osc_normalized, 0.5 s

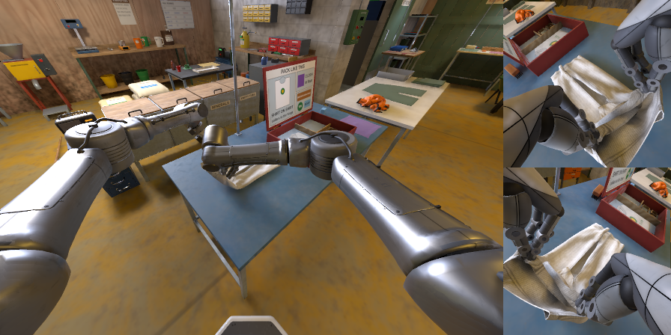R 670 116 129, -11 26 -96, 75 -61 -25, 0, tips 18 45 134, 25 52 135, 7 57 136, -11 52 131. L 777 200 129, -23 16 -96, -43 87 25, 0, tips 18 -48 134, 26 -53 135, 7 -58 136, -11 -52 131. Base. Head 0 42. Camera 141 2 648, 74 0 -67, 0 -100 0

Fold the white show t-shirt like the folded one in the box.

[0.040, -0.052, 0.122, 0.032, 0.039, 0.000, 1.00, 0.000, 0.000, 0.000, 0.000, 0.000, 0.000, 0.000, 0.000, 0.000, 0.000, 0.000, 0.000, 0.040, -0.049, 0.121, 0.036, 0.035, 0.002, 1.00, 0.000, 0.000, 0.000, 0.000, 0.000, 0.000, 0.000, 0.000, 0.000, 0.000, 0.000, 0.000, 0.000, 0.000, 0.000, 0.000, 0.000]
